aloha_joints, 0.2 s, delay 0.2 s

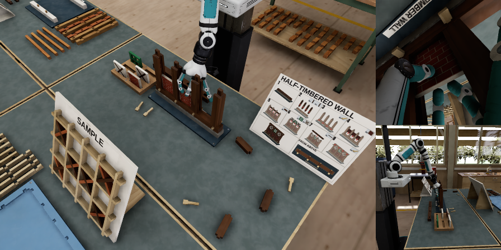R joints -35 43 118 -98 17 130, 531 244 162, 44 -4 -90, 90 1 44, 29, tips 0 -22 146, 111 -36 131, 13 18 147, -13 18 147, -111 -36 131. Torso joints 863. Base. Camera 1117 806 1007, -43 -41 -81, -68 73 -1
[-0.611, 0.759, 2.058, -1.702, 0.290, 2.268, 0.18, 0.000, -0.022, 0.146, 0.111, -0.036, 0.131, 0.013, 0.018, 0.147, -0.013, 0.018, 0.147, -0.111, -0.036, 0.131, 0.863, 0.000, 0.000, 0.000]

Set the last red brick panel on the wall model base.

[-0.671, 0.485, 2.261, -1.422, 0.310, 2.005, 0.18, 0.000, -0.023, 0.146, 0.113, -0.037, 0.129, 0.013, 0.018, 0.147, -0.013, 0.018, 0.147, -0.113, -0.036, 0.130, 0.863, 0.000, 0.000, 0.000]
